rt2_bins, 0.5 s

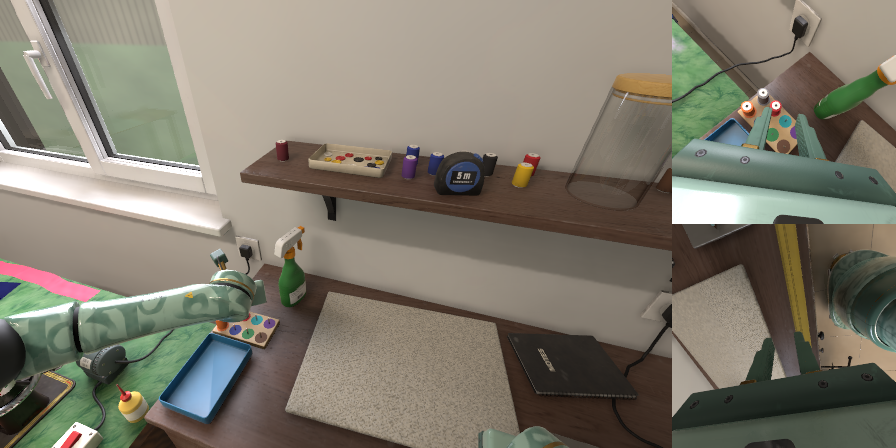R 316 -119 935, 24 1 -97, -97 -1 -24, 29. L 524 388 935, 56 38 -73, 57 -82 1, 34. Base. Head 18 34. Camera 125 28 1476, 79 26 -56, 31 -95 0

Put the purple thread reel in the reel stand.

0 128 128 128 128 128 128 188 112 96 179 129 130 103 176 128 128 128 128 128
